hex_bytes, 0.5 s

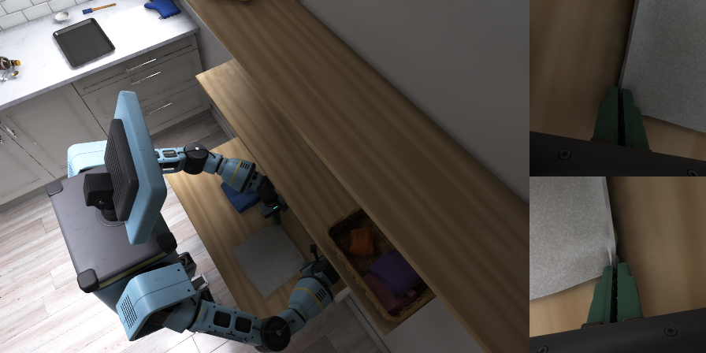R 158 1408 389, -24 90 38, 84 0 54, 3. L 41 1410 584, 23 90 -36, -85 1 -53, 3. Base. Camera 2236, -1 87 50, 100 1 0

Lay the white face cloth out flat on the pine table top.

7EA85E80380E7CC805D697E17C67FC7FB7B27FBEB7800800800
